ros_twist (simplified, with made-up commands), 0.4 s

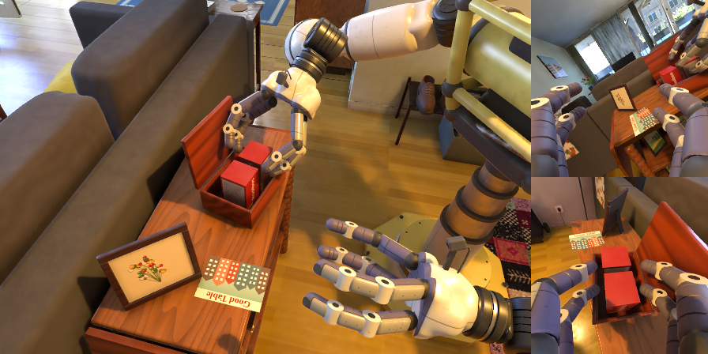R 731 -158 125, 70 40 -60, 57 -81 12, 91, tips 29 -59 235, 29 58 234, -29 59 235, -29 -59 235. L 707 212 195, 78 -62 7, -49 -68 -55, 164, tips 29 98 235, 29 -92 235, -29 -92 235, -29 92 235. Camera 918 483 759, -22 -64 -73, -95 32 0

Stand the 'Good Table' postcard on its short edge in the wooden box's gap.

right_twist: {linear: {x: -0.003, y: -0.004, z: 0.012}, angular: {x: 0.00, y: 0.00, z: 0.00}}
right_gripper: {position: 0.092}
right_thumb: {thumb_x: 0.000, thumb_y: 0.000, thumb_z: 0.000}
right_index: {index_x: 0.000, index_y: 0.000, index_z: 0.000}
right_middle: {middle_x: 0.000, middle_y: 0.000, middle_z: 0.000}
right_ring: {ring_x: 0.000, ring_y: 0.000, ring_z: 0.000}
left_twist: {linear: {x: 0.038, y: -0.111, z: -0.141}, angular: {x: 0.43, y: -0.65, z: -0.14}}
left_gripper: {position: 0.133}
left_thumb: {thumb_x: 0.000, thumb_y: -0.029, thumb_z: 0.000}
left_index: {index_x: 0.000, index_y: 0.038, index_z: 0.000}
left_middle: {middle_x: 0.000, middle_y: 0.038, middle_z: 0.000}
left_ring: {ring_x: 0.000, ring_y: -0.035, ring_z: 0.000}
